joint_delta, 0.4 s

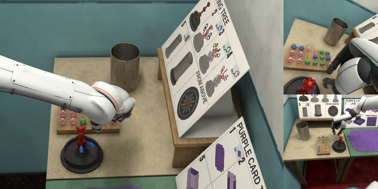R joints 25 17 100 28 70 -102, 616 -87 122, -6 16 -99, 80 60 5, 2, tips 22 49 176, 23 83 178, 9 62 105, -14 57 94, -30 55 85. Torso joints 455. Base. Camera 134 -906 1157, 44 57 -69, 83 -56 6

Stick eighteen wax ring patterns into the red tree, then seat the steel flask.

R404449570580351412499t500501500i500500500m500500500l501500500 B500500500
